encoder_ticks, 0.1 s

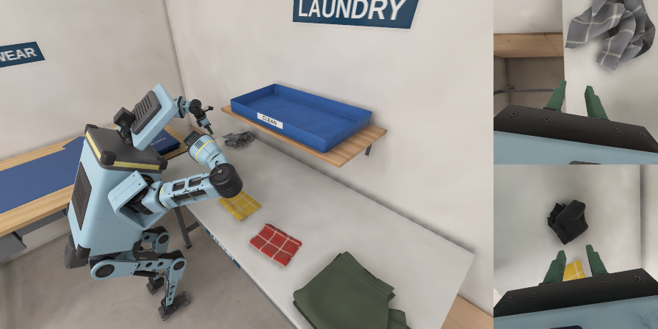R joints 144 46 -91 133 -98 84 -1, 457 -146 150, 47 8 -88, 88 -3 47, 39. L joints 136 41 -100 83 86 -75 30, 666 268 95, 35 -1 -94, -21 -98 -7, 36. Torso joints 318. Base. Camera -6 -1035 860, 48 65 -59, 78 -62 -6
3681,2566,1018,3562,935,3009,2042,39,3590,2518,916,2995,3029,1199,2393,36,318,0,0,2048

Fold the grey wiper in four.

3680,2567,1017,3562,934,3008,2042,39,3553,2445,931,2831,3042,1206,2373,36,318,0,0,2048
